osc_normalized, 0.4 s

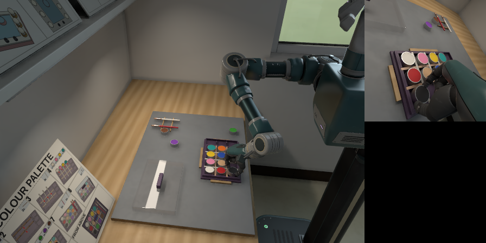R 371 63 50, 1 -1 -100, 71 -71 2, 18, tips 16 24 124, 16 69 125, 7 45 63, -11 43 56, -22 42 51. Base. Camera 475 836 798, 10 -81 -57, -99 -13 1

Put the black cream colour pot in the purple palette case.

[-0.005, 0.011, -0.007, 0.000, 0.000, 0.000, 0.94, 0.000, 0.000, 0.000, 0.000, 0.000, 0.000, 0.000, 0.000, 0.000, 0.000, 0.000, 0.000, 0.000, 0.000, 0.000, 0.000, 0.000, 0.000]
